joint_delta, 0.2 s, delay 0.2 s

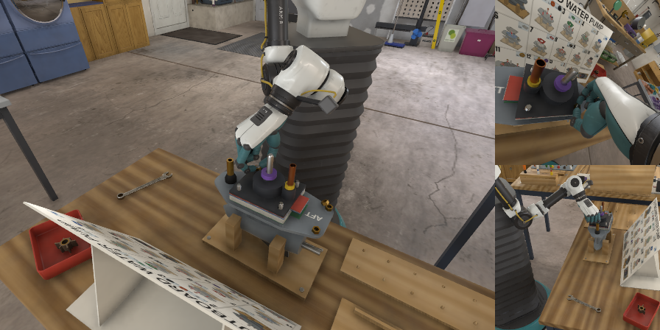R joints 14 1 98 -35 -99 64, 443 -335 194, 0 0 -100, 28 -96 0, 1, tips 17 35 106, 18 58 108, 6 44 69, -10 40 62, -21 40 56. Torso joints 450. Base. Camera 891 -458 562, -77 18 -61, 21 98 1

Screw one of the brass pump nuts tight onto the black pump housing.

R472516542548542413506t500496500i499504500m500500502r500500502l500499501 B500500500
